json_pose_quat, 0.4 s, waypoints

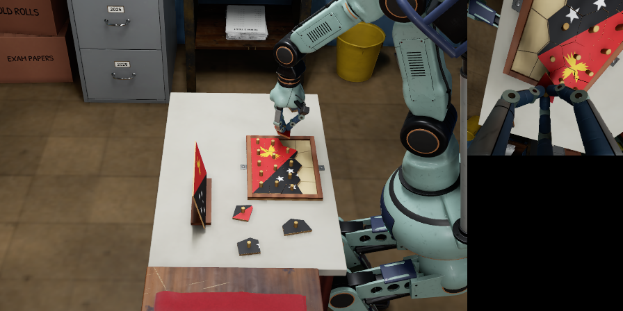R 330 -150 67, 0 0 -100, 100 -7 0, 4, tips 0 -9 145, 9 5 146, -9 5 145. Base. Camera 486 1253 1178, -1 -75 -66, -100 0 1
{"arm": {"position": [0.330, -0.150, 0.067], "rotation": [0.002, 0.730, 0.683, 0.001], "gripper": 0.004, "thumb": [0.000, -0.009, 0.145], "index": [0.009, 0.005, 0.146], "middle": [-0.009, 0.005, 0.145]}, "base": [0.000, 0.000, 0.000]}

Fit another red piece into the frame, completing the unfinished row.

{"arm": {"position": [0.313, -0.142, 0.043], "rotation": [0.001, 0.704, 0.710, 0.001], "gripper": 0.000, "thumb": [0.000, 0.002, 0.139], "index": [-0.004, -0.003, 0.137], "middle": [0.004, -0.002, 0.136]}}
